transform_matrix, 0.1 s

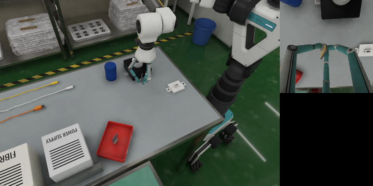R 516 -188 78, 0 0 -100, -76 65 0, 6, tips 0 -20 199, 4 2 199, -4 2 199. Base. Camera 900 269 729, -40 -49 -78, -81 58 5
matrix: -0.653 -0.757 0.001 0.516 -0.757 0.653 0.001 -0.188 -0.002 0.000 -1.000 0.078; gripper: 0.006; thumb: 0.000 -0.020 0.199; index: 0.004 0.002 0.199; middle: -0.004 0.002 0.199
base: 0.000 0.000 0.000

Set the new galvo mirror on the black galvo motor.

matrix: -0.881 -0.473 0.001 0.502 -0.473 0.881 0.001 -0.216 -0.001 0.001 -1.000 0.129; gripper: 0.020; thumb: 0.000 -0.002 0.193; index: -0.020 -0.012 0.187; middle: 0.020 -0.012 0.187
